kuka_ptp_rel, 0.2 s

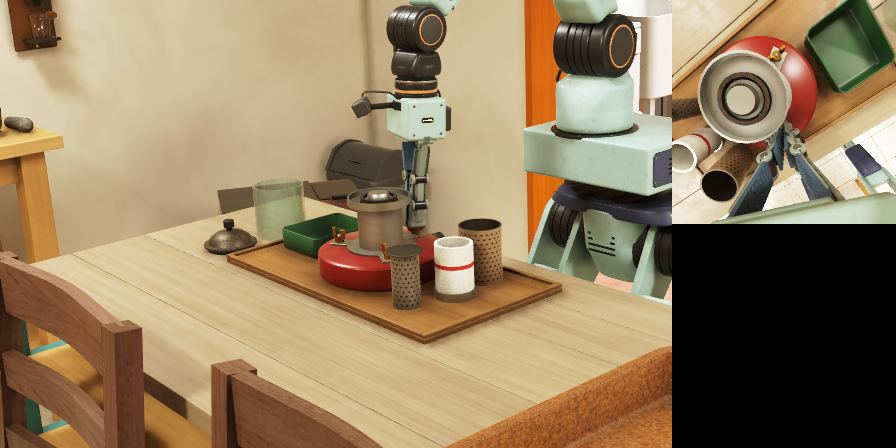R joints -5 21 -5 120 3 36 19, 457 4 82, 7 0 -100, -36 -93 -2, 3. Torso joints 349. Base. Camera 1494 1187 547, -57 -77 -29, -79 61 -7

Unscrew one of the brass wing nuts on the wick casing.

PTP_REL {A1 4.71, A2 -0.13, A3 5.39, A4 0.12, A5 -3.27, A6 -0.15, A7 -21.24}
GRIP(0.0)
